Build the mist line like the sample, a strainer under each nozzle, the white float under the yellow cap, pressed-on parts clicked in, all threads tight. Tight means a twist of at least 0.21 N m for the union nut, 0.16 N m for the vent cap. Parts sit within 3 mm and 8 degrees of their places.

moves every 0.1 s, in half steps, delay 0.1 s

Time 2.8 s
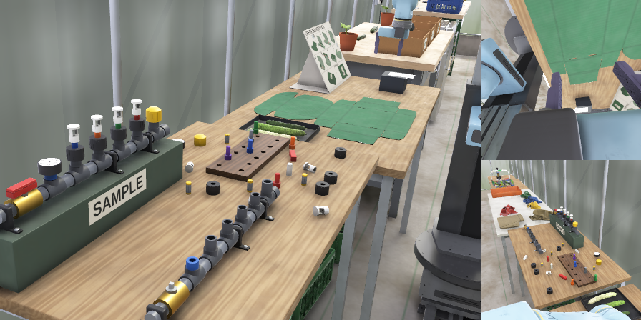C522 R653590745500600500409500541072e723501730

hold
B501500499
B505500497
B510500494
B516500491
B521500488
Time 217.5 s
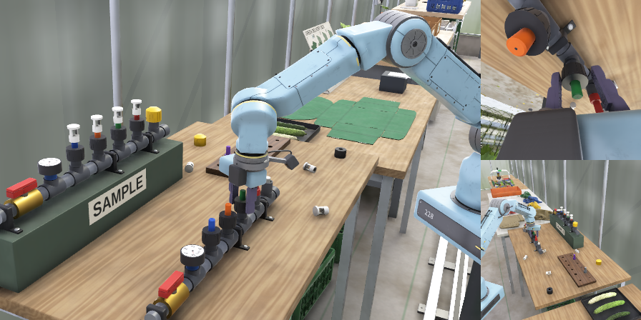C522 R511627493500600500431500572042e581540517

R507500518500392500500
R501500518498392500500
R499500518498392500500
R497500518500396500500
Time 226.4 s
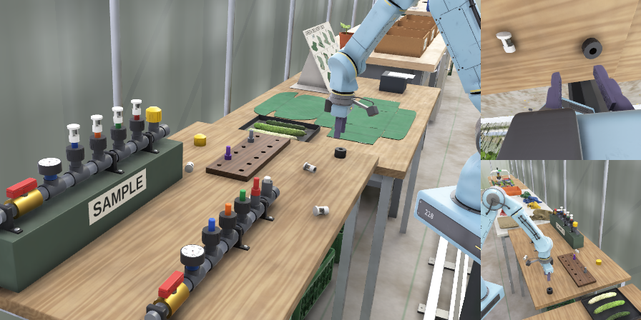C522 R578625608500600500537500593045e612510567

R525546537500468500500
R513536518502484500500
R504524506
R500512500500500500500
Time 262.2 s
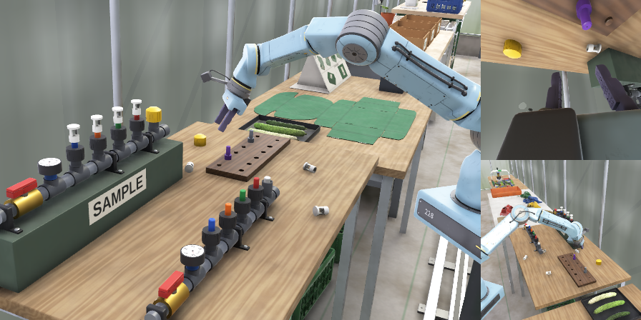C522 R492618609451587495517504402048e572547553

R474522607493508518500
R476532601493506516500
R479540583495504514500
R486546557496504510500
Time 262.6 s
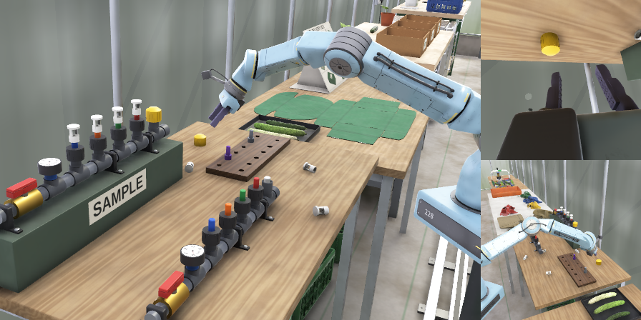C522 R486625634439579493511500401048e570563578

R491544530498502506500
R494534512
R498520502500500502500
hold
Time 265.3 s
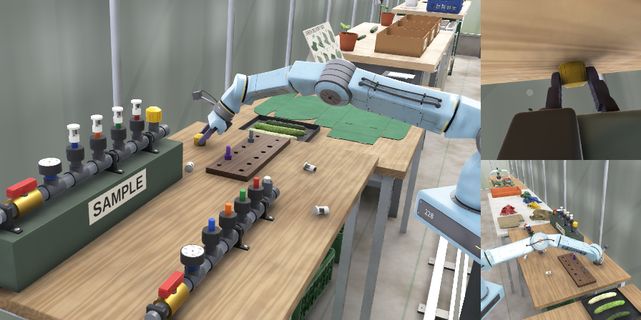C522 R478641638436577493510500401035e568581586

R504450488504496496500
R509432472506488494504
R520430443510472488500
R529440415515458481500
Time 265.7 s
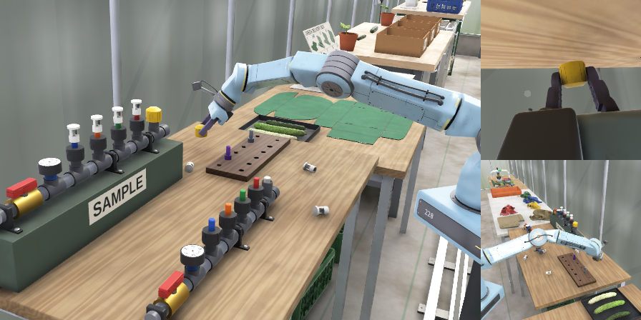C522 R479631635438579493514502401035e568573583

R536456397515448477500
R540470388513442477500e501448434
R542480386511438480500
R540484384509436480500
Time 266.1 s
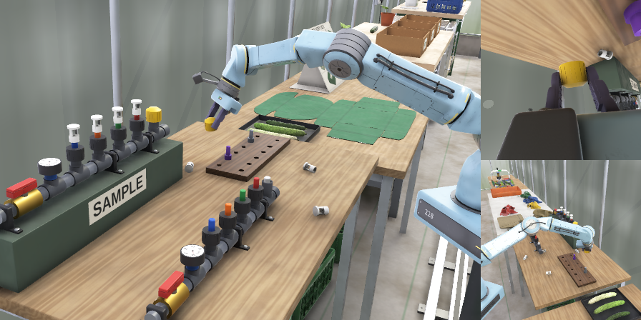C522 R487621614455588482550508414035e569558570

R542484384503436482500
R542484384499436484500
R542482386495434486500
R540482384494434488500
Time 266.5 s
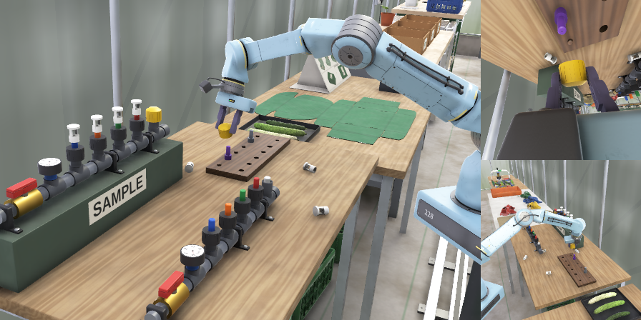C522 R495617589479593470585502447035e571549558

R540482384490436490500
R541480382484436493500
R542482386480436495500
R540482386476438497500
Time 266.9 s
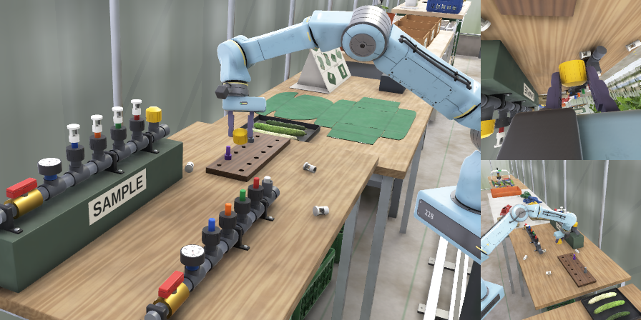C522 R504612564503591458600494493035e574544551

R538486392474444499500
R534492403474448499500
R529504421478458499500
R520514441482470501500
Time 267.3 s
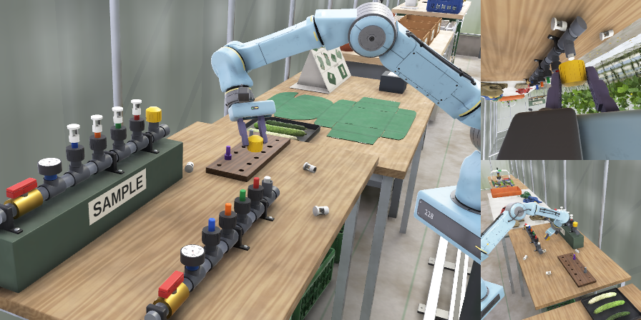C522 R513609538526581447591496540035e575542547

R513518465488484500500
R505518486494494500500
R502512498498498500500
hold
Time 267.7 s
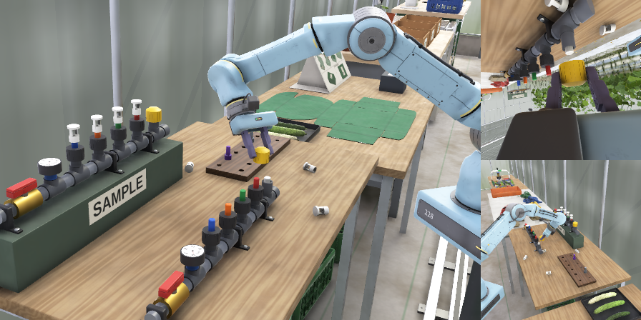C522 R515613532532577444587500550035e574543546

hold
hold
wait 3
R504506492
R509510482
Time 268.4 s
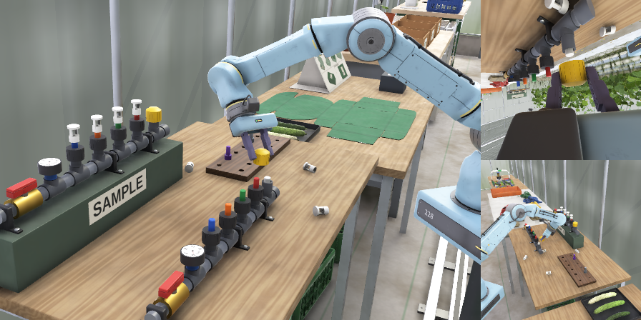C522 R516614532532577445586500550035e573544546

R515516473502500500500
R517520473
R511520480
R506520490
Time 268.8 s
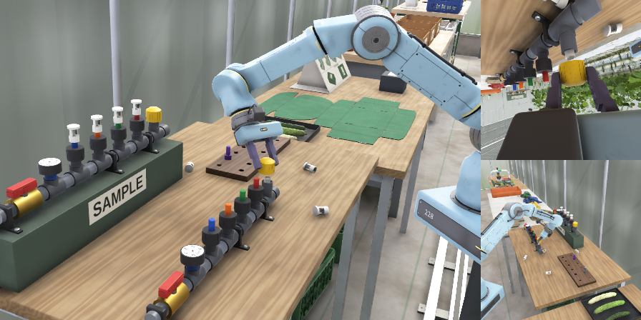C522 R519617526532577445586500550035e574542543

R504520496
R502520498e494508490
R500516500
R498514500
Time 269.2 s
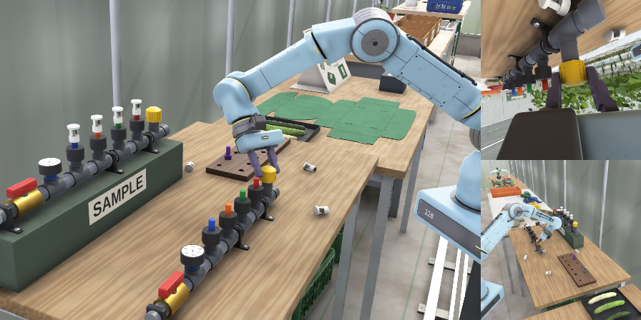C522 R519622525532577445586500550035e574543541

R500508502
hold
hold
R496502502500524500492
R494502506500550500500
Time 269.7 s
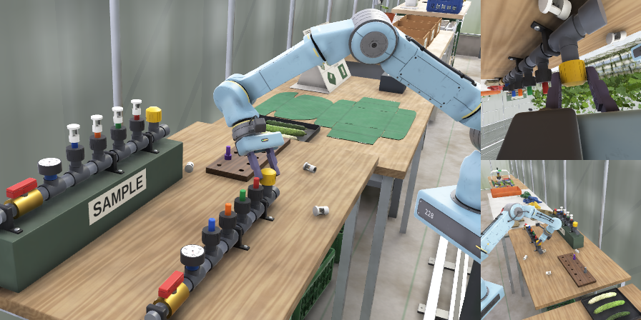C522 R519623526531577444588500548035e574543541

R494502508500566500500
R494502510500574500500
R496502510500578500500
R498502512500578500500
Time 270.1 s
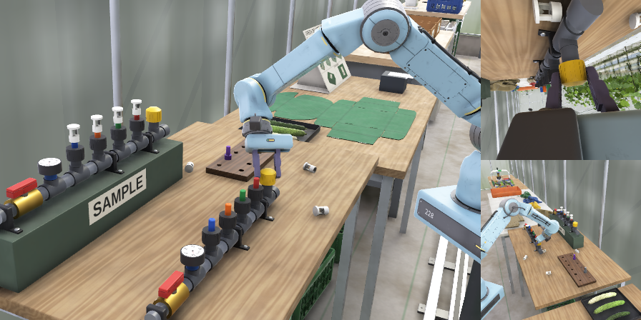C522 R518623527504577436600500506035e579536539

R498502510500578500500
R500502510500578500500e540468452
R502502510500580500500e540472444
R504502510500578498500
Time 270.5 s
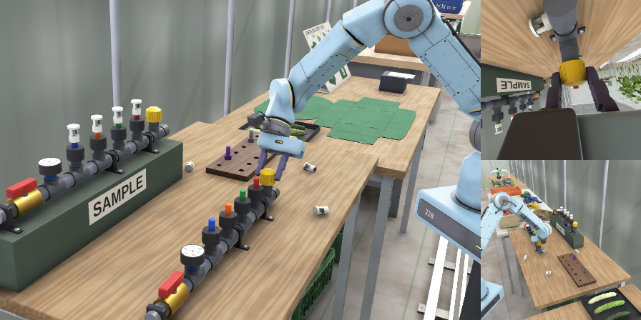C522 R519623530466577445585500448035e588527531

R504502508500568498500
R504502506500556500500
R502502502500532500500
R500502500500510498500
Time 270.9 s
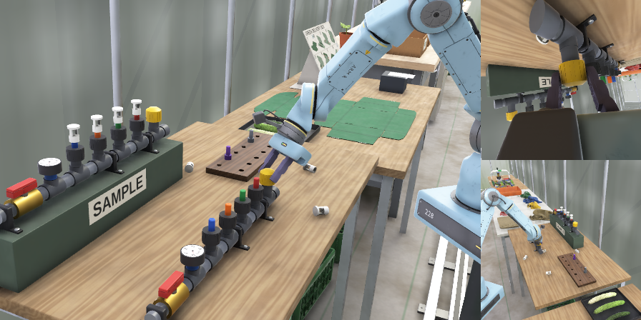C522 R520623532443577470548501412035e596523519

hold
hold
R498502500500498500510
hold
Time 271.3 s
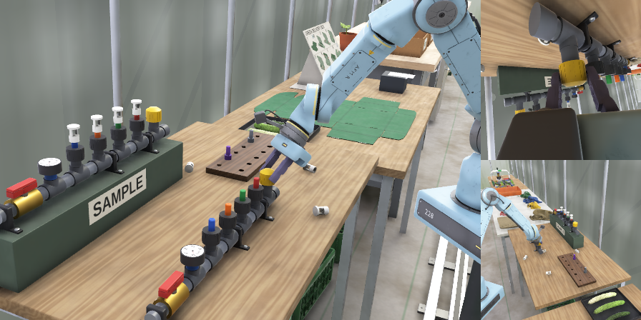C522 R520623532442577472543501410035e597523518

hold
hold
R500500498500496498500
R494502498502476494500e489496538
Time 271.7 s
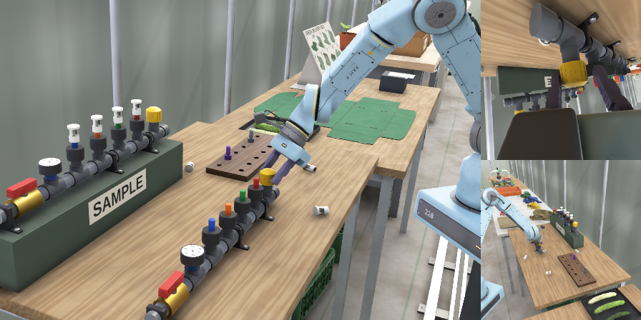C522 R520623532443577472545500411045e596523518

R490500498506456490500
R488500496510442490500
R492502490512434490500
R494504490514432487500
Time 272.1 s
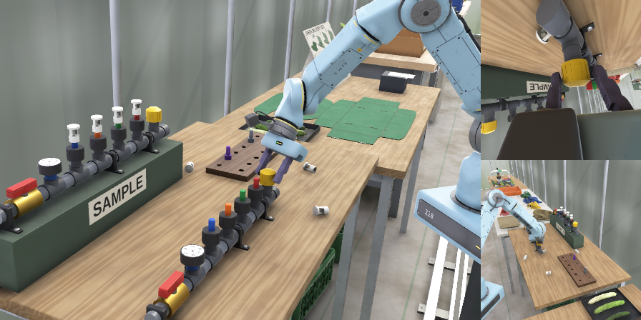C522 R518623531460582459573501431045e592524526

R496504488518424489500
R499504486522416491500
R499504484522412495500
R501502486522414499500
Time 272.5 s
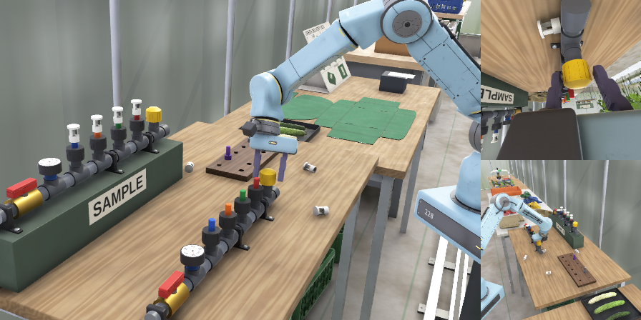C522 R517624528493590457599500485045e585530529

R505502486522414503500
R507502486522414507500
R509504486520414509500
R510502488519412513500
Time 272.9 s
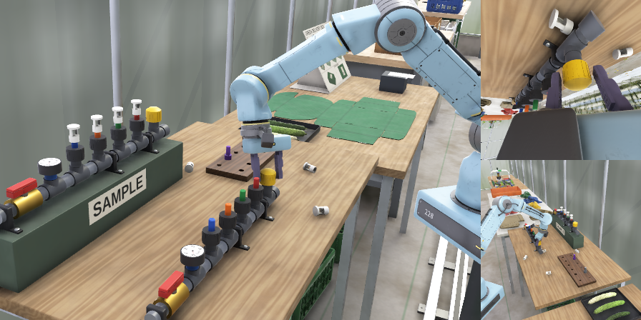C522 R518624525513596475587501549045e582534528

R512502492517414517500
R514500491515416519500
R514502493511414520500
R514500497507414520500
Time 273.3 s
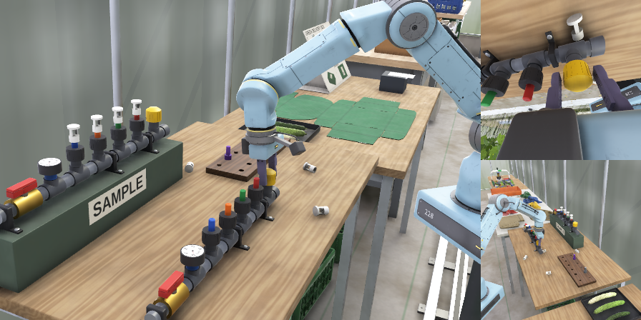C522 R521625523510599495538501593045e585532524

R516500501503414516500
R516500501500414512500
R514500503498414506500
R514500505500414502500
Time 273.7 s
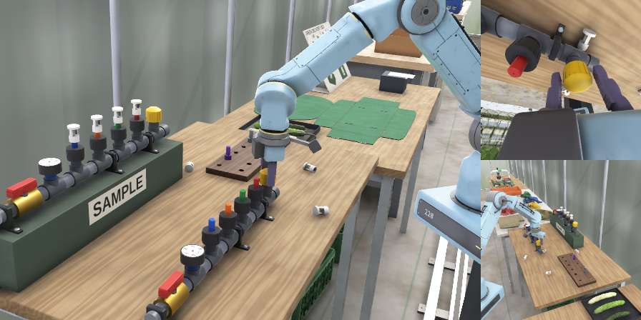C522 R524625523500600500464500593045e590525530

R514500509500414500500
R512500512500414500500
R511500514500414500500
R509500514500414500500
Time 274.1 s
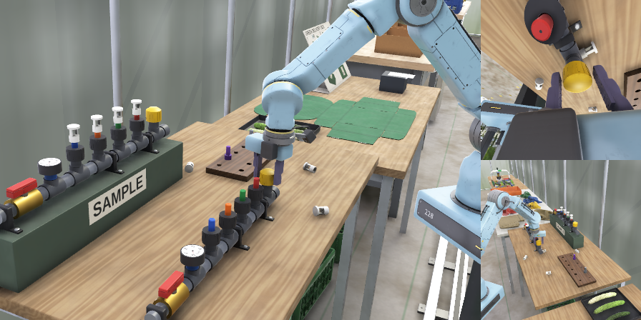C522 R527625525500600500419500559045e590524536

R505500516500414500500
R503500516500414500500
R501500516500412500500
R499500516500412500500
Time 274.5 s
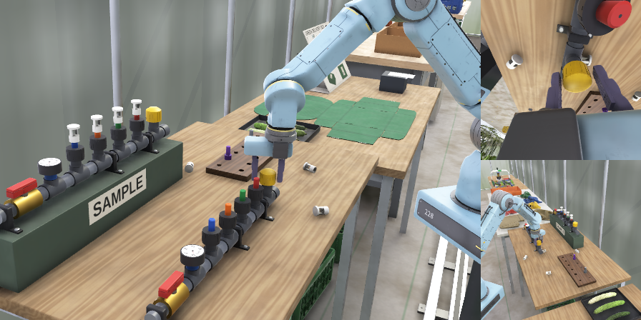C522 R528625528500600500400500496045e590523544

R495500516500414500500
R493500514500414500500
R490502512500414498500
R488502510500418498500
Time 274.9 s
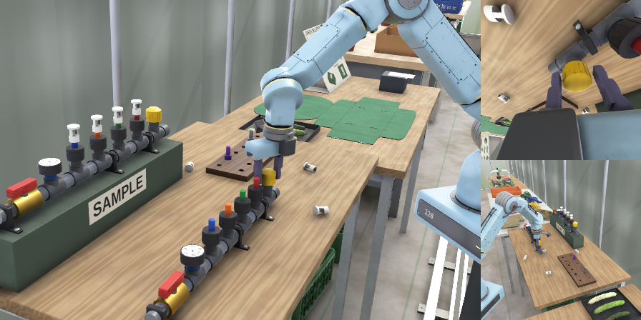C522 R527625532500600500424500434045e589525552

R486500507498428500500
R490500502498442500500
R494500500500470500500
hold
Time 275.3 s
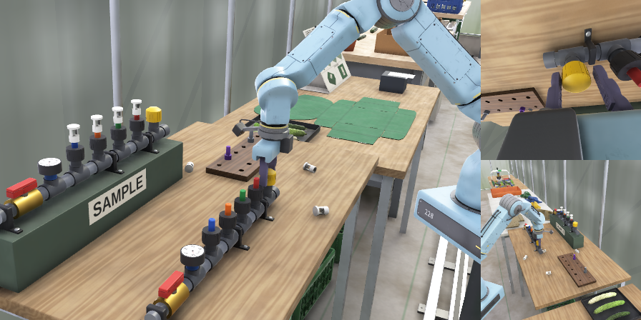C522 R524625533501600500464500407045e587528558

R500500500500500500500
hold
hold
R500500500500500500485
hold
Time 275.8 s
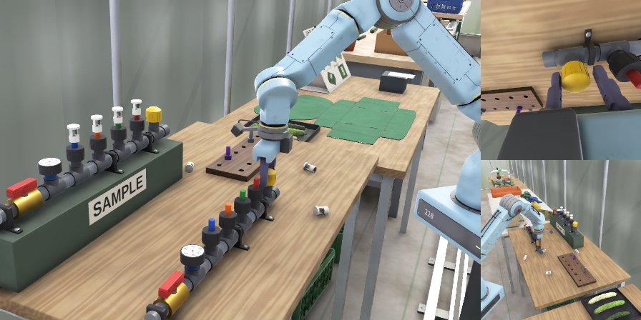C522 R524625533501600500465500406045e586528558

hold
hold
hold
hold
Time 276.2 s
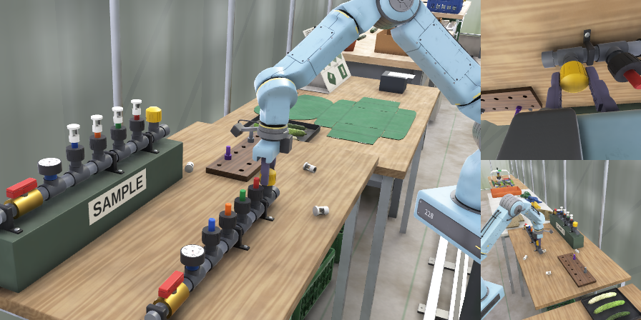C522 R524625532500600500465500406035e586528558

R502500504500502500492
R504500502500524500500
R510500498500558500500
R512500494500584500500
R512500492500600500500
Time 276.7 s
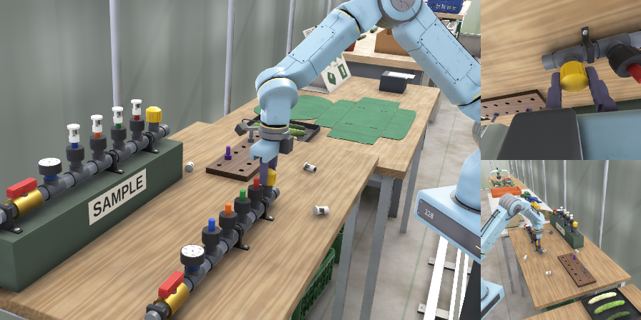C522 R525625532500600500447500415034e587527556

R510500488502608500504
R507500486502610500500
R505500484500612500500
R501500484500610500500e506494446
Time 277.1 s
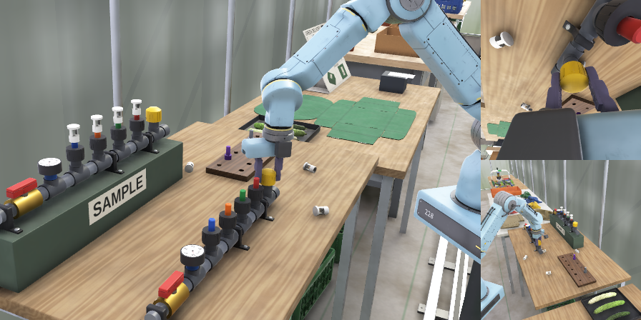C522 R527625529500600500402500479035e589524547

R497500484502612500500e504500444
R493500484500614498500e502504450
R489500486500614498500e500506452
R488500488500614498500e496510454
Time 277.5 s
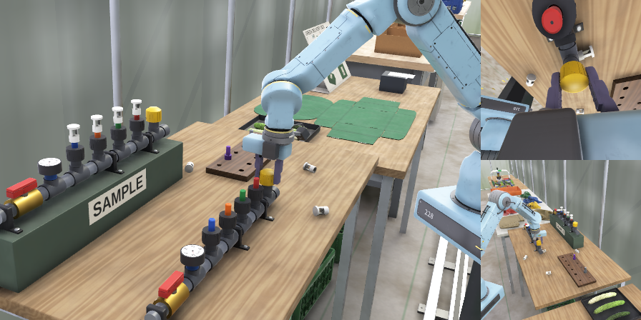C522 R526625525500600500427500568035e590524533

R486500493500612498500e496512458
R484500497500612498500
R484500499500614500500
R484500503500614500500
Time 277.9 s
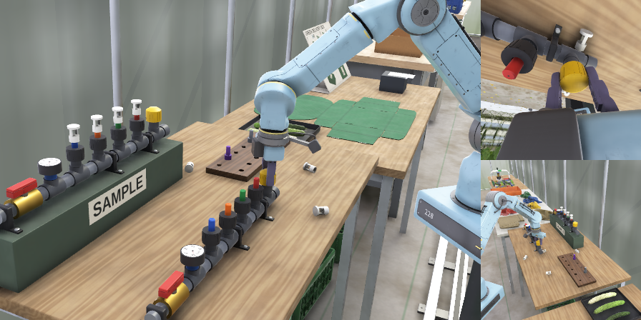C522 R523625524500600500494500600035e589526526

R484500507500612498500
R486500511500614500500
R488500512500612500500
R491500514500612500500
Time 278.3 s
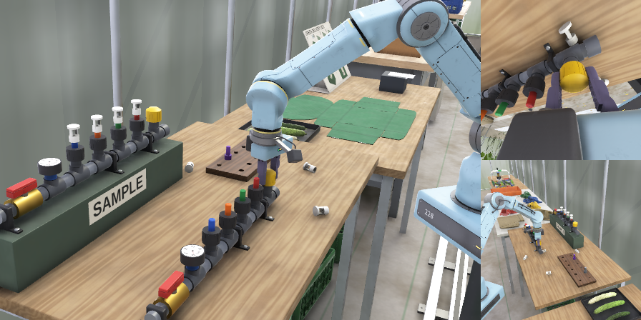C522 R520625525500600500573500569035e588530518

R495500516500612500500
R499500518500614500500
R503500518500614500500
R505500516500614500500
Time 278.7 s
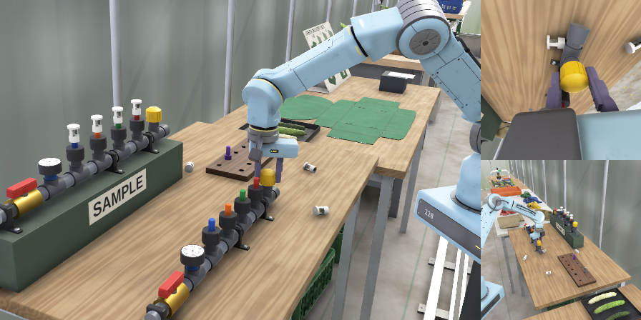C522 R518625529500600500599500490035e588535510

R509500516500612500500
R513500514500612500500
R512500510500606500500
R512500506500590500500
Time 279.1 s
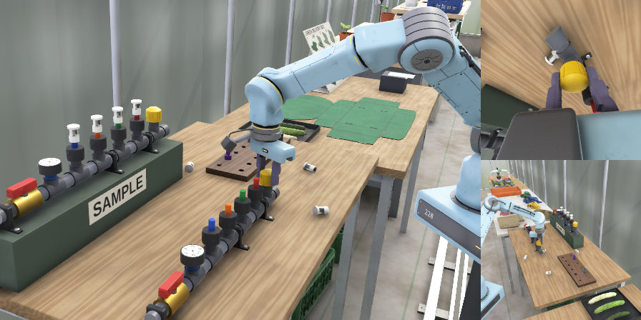C522 R520625532500600500556500417035e588540502

R510500504500564500500
R504500502500530500500
hold
hold
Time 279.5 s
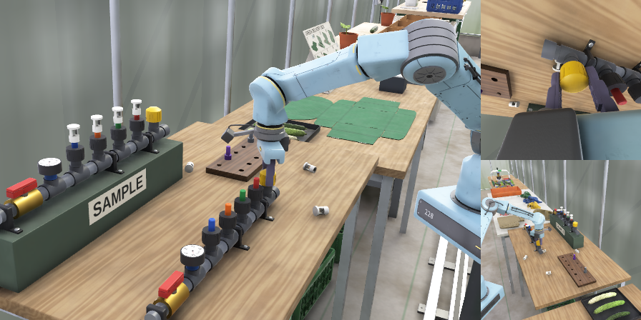C522 R522625533500600500511500401035e589543496

R500500500500500500510
hold
R500500500
hold
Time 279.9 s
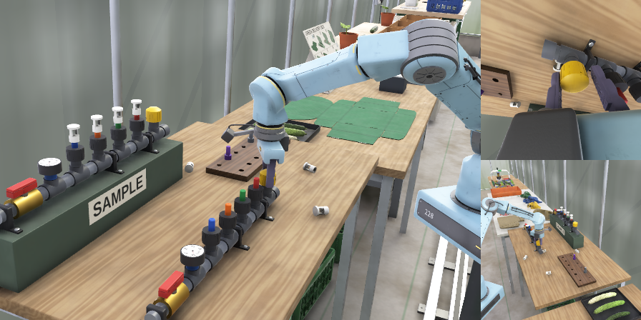C522 R522625533500600500511500401045e589543496

R500500500500494500500
R494500502500466500500
R486500503500434500500
R484500497500408500500
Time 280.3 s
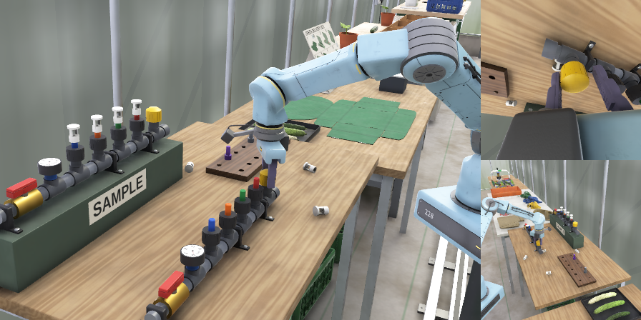C522 R522625533500600500522500402045e589542498

R486500491500394500500
R485498485500388500500
R489500482500388500500
R493500480500386500500
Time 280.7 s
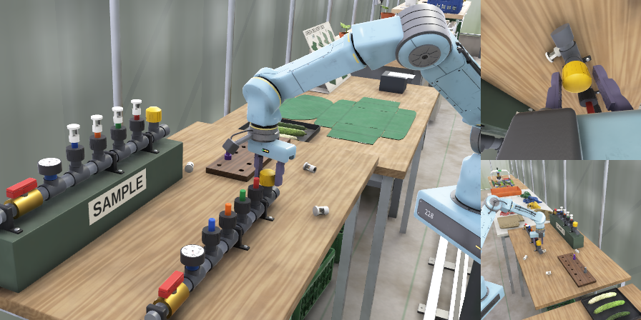C522 R518625531500600500584500445045e587537506

R497500480500386500500
R501500480500388500500
R507500480500386500500
R511500482500386498500e505482526
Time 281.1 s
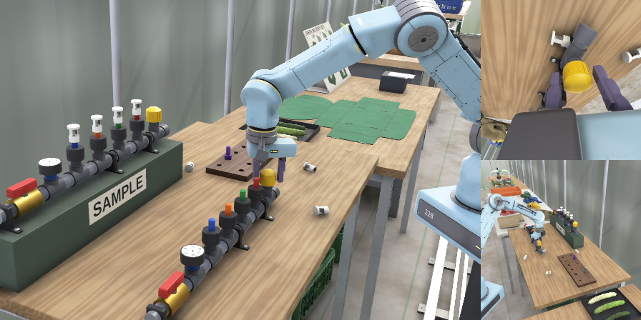C522 R517625527500600500596500529045e587533514

R515498485500386500500
R518500489500388500500
R520500493500388500500
R520500497500386500500
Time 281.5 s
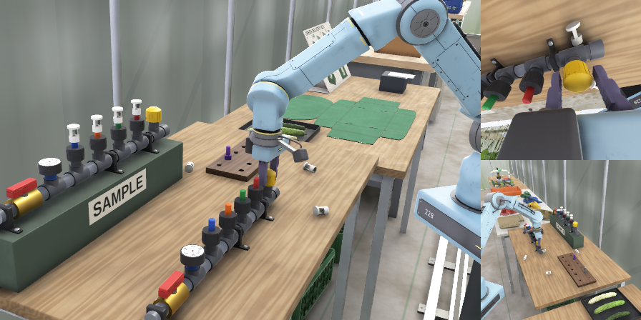C522 R521625523500600500540500592045e588529521

R520500501500388500500
R520500507500388500500
R518500509500388500500
R517498513500386500500
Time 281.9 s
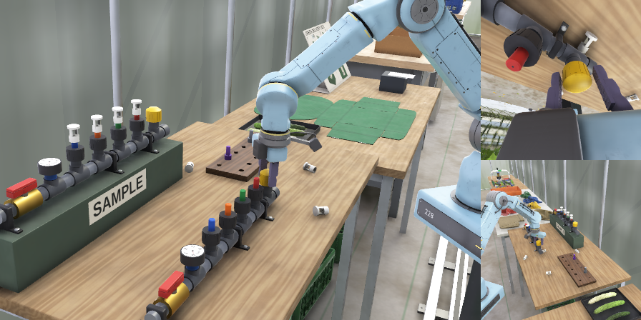C522 R525625524500600500456500590045e590525531

R513500518500388500500
R509500520500388500500
R505500522500386500500
R501500520498390500500
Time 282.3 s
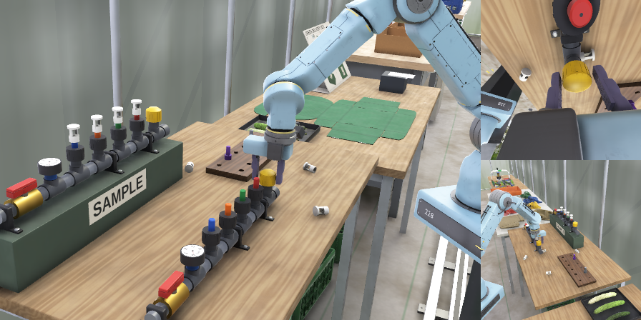C522 R528625527500600500403500524045e590523541

R495500520498390500500
R491500518500392500500
R489502516500394500500
R486502513500402500500
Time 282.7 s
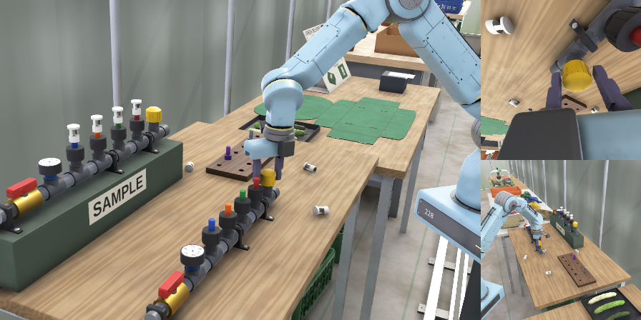C522 R527625531500600500417500444045e589525551

R486500507500416500500
R490500500500446500500
R496500500
hold
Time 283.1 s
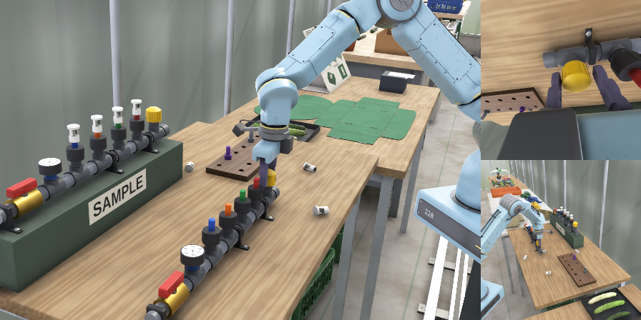C522 R524625533500600500464500407045e586528558

hold
R500500500500500500485
hold
hold
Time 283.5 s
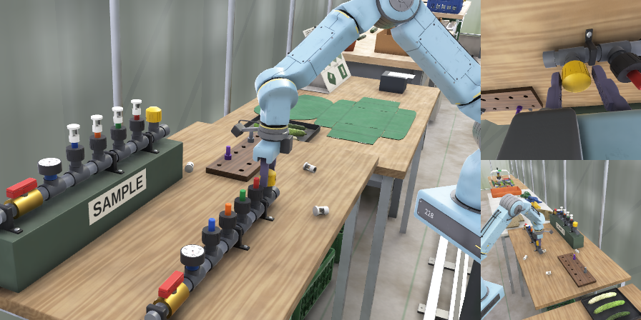C522 R524625533500600500466500406039e586528558

hold
hold
hold
R504500504500514500493
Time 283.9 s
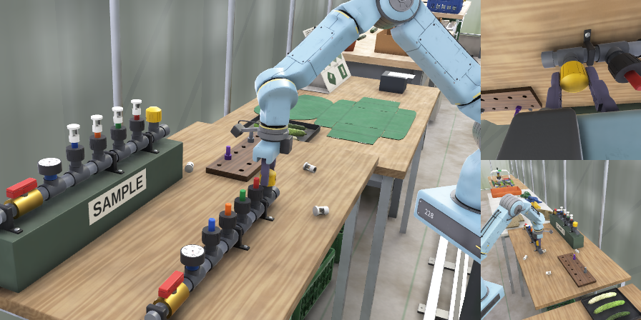C522 R524625532500600500466500406035e586528558

R508500500500544500500
R512500496500574500500
R512500492500594500500
R512500490500606500504
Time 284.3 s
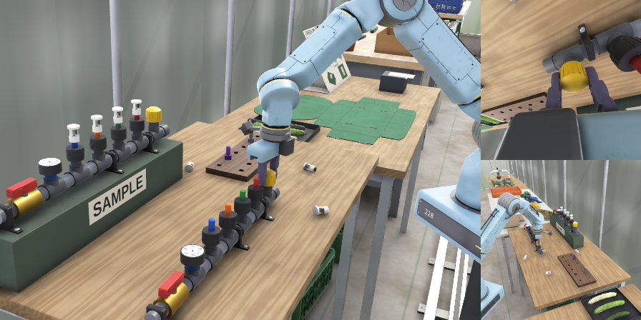C522 R526625531500600500425500434034e588526553

R510500488500610500500
R505500486500612500500
R501500484500612500500
R499500484500614500500
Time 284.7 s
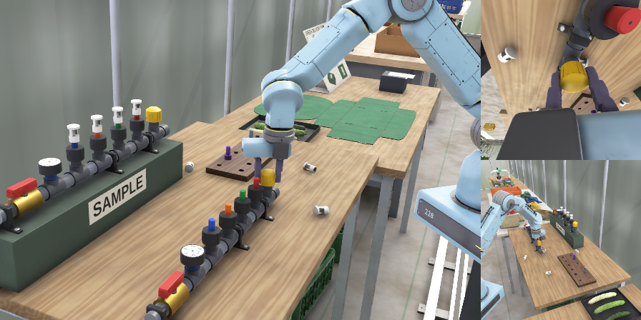C522 R527625528500600500400500501034e589524546

R495500484500614500500
R491500486500614500500
R488500488500614500500e500508446
R486500491500614500500e500512448
